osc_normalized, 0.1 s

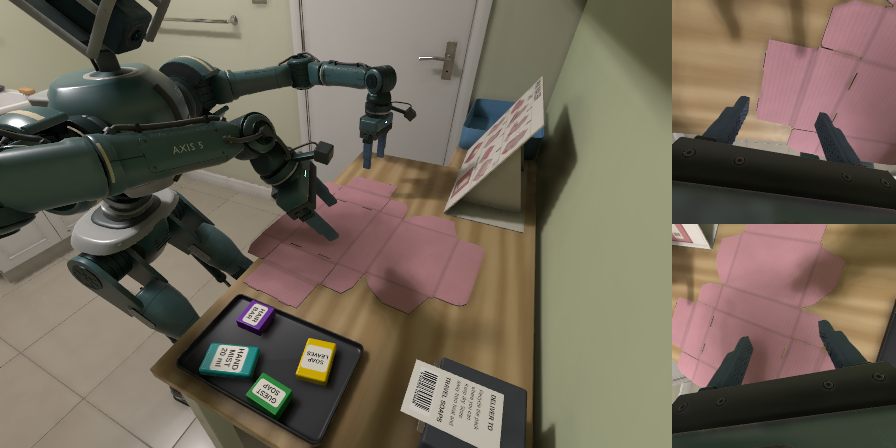R 511 -110 148, 50 28 -82, 26 -95 -16, 80. L 543 259 93, -2 -5 -100, -28 -96 6, 80. Base. Camera 643 -589 509, -20 77 -61, 97 23 -2

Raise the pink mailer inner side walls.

[-0.158, -0.099, -0.089, -0.045, 0.240, -0.201, -0.45, 0.000, 0.000, 0.000, 0.000, 0.000, 0.000, -0.45, 0.000, 0.000, 0.000]
